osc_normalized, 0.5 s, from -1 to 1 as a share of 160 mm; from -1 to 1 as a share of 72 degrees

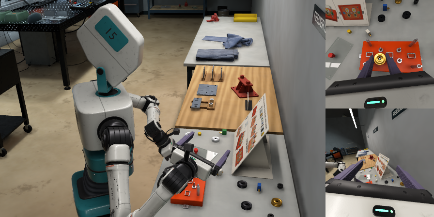R 345 -372 399, 72 69 -7, 65 -71 -28, 128. L 390 -37 72, 53 -19 -83, -33 -94 0, 44. Base. Camera -121 -1372 1059, 26 87 -43, 95 -31 -3

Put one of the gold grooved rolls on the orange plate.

[0.000, 0.000, 0.000, 0.000, 0.000, 0.000, -1.00, 0.002, -0.003, -0.073, 0.000, 0.000, 0.000, 0.47, 0.000, 0.000, 0.000]
